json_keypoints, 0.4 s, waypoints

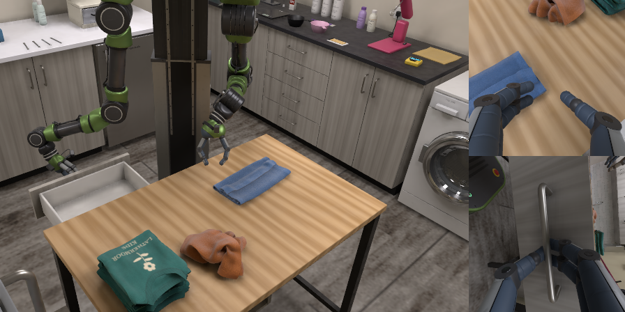R 197 -417 725, 52 77 -36, 29 23 93, 0, tips 0 -4 145, 12 7 146, -12 3 144. L 341 142 932, 57 4 -82, 7 -100 0, 39, tips 0 29 146, 12 -27 146, -12 -27 147. Base. Camera 1674 122 1851, -83 6 -56, 4 100 5
{"right": {"points": [134.8, -510.3, 768.1, 194.5, -419.7, 716.0, 200.3, -415.0, 734.5], "thumb": [0.0, -4.4, 145.3], "index": [11.5, 7.3, 146.4], "middle": [-11.5, 2.7, 143.7]}, "left": {"points": [272.0, 137.4, 1029.9, 342.8, 112.6, 931.7, 338.9, 171.4, 931.8], "thumb": [0.0, 28.7, 145.6], "index": [11.5, -27.1, 146.4], "middle": [-11.5, -27.5, 146.6]}, "base": [0.0, 0.0, 0.000]}

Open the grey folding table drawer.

{"right": {"points": [121.2, -521.9, 770.7, 180.9, -431.4, 718.3, 186.7, -426.7, 736.9], "thumb": [0.0, 8.2, 138.9], "index": [11.5, -4.5, 140.3], "middle": [-11.5, -9.2, 136.8]}, "left": {"points": [271.6, 137.7, 1030.0, 342.5, 112.6, 931.9, 338.6, 171.9, 931.9], "thumb": [0.0, 28.9, 145.6], "index": [11.5, -27.2, 146.4], "middle": [-11.5, -27.3, 146.4]}}
